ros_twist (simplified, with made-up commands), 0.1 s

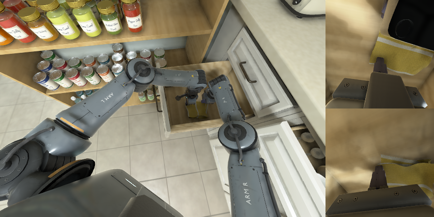R 649 -51 467, 4 9 -99, -85 -52 -8, 0. L 573 40 466, -1 -6 -100, -79 -61 4, 0. Base. Head 31 69. Camera 208 29 1184, 31 19 -93, 52 -85 0

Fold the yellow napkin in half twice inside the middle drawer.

right_twist: {linear: {x: 0.000, y: 0.000, z: 0.000}, angular: {x: 0.00, y: 0.00, z: 0.00}}
right_gripper: {position: 0.000}
left_twist: {linear: {x: 0.000, y: 0.000, z: 0.000}, angular: {x: 0.00, y: 0.00, z: 0.00}}
left_gripper: {position: 0.000}
cmd_vel: {linear: {x: 0.000, y: 0.000}, angular: {z: 0.00}}
head: {pan: 0.00, tilt: 0.00}
